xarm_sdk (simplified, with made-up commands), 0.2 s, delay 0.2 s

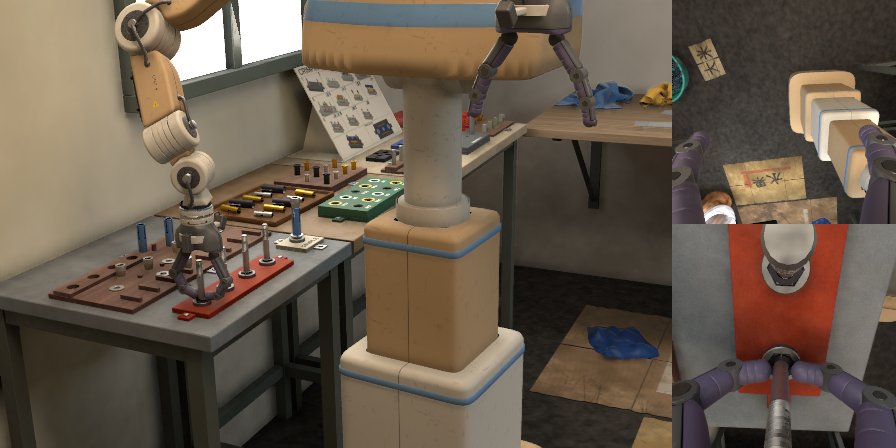R 204 -358 7, 0 0 -100, -11 99 0, 15, tips 0 -18 130, 0 13 131. L 294 285 415, 0 0 -100, 0 -100 0, 126, tips 0 75 146, 0 -74 147. Base. Camera 1383 713 641, -79 -53 -30, -54 84 -3
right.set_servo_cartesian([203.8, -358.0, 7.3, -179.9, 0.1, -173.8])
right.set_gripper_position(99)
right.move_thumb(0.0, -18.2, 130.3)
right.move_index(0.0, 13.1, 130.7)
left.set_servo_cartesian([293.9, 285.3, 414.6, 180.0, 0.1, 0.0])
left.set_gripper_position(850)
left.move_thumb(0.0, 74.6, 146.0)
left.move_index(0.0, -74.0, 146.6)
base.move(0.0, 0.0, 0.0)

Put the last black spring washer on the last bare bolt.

right.set_servo_cartesian([203.9, -358.1, 7.5, -179.9, 0.2, -173.9])
right.set_gripper_position(151)
right.move_thumb(0.0, -23.2, 130.2)
right.move_index(0.0, 18.1, 130.9)
left.set_servo_cartesian([293.8, 285.1, 414.6, 179.9, 0.0, 0.0])
